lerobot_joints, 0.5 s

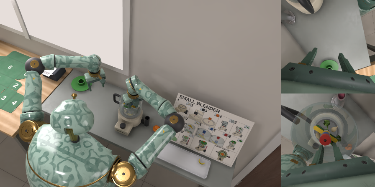R joints 119 25 -97 97 -109 108 -14, 498 -84 163, 1 0 -100, 76 -65 0, 29. L joints 135 31 -122 93 146 -92 129, 533 178 164, 0 0 -100, -77 64 0, 70. Torso joints 252. Base. Camera -243 -409 1318, 58 22 -78, 42 -91 5
{"right_j1.pos": 119.3, "right_j2.pos": 24.9, "right_j3.pos": -96.5, "right_j4.pos": 96.5, "right_j5.pos": -108.9, "right_j6.pos": 108.2, "right_j7.pos": -13.7, "right_grip.pos": 26, "left_j1.pos": 135.2, "left_j2.pos": 31.2, "left_j3.pos": -121.8, "left_j4.pos": 93.2, "left_j5.pos": 145.7, "left_j6.pos": -92.1, "left_j7.pos": 128.5, "left_grip.pos": 64, "t1.pos": 251.5, "forward.pos": 0.0, "left.pos": 0.0, "turn_left.pos": 0.0}

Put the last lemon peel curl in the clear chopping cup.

{"right_j1.pos": 126.2, "right_j2.pos": 26.6, "right_j3.pos": -95.7, "right_j4.pos": 94.3, "right_j5.pos": -105.9, "right_j6.pos": 114.6, "right_j7.pos": -16.3, "right_grip.pos": 26, "left_j1.pos": 135.2, "left_j2.pos": 31.1, "left_j3.pos": -121.8, "left_j4.pos": 93.2, "left_j5.pos": 145.8, "left_j6.pos": -92.1, "left_j7.pos": 128.6, "left_grip.pos": 64, "t1.pos": 251.5, "forward.pos": 0.0, "left.pos": 0.0, "turn_left.pos": 0.0}
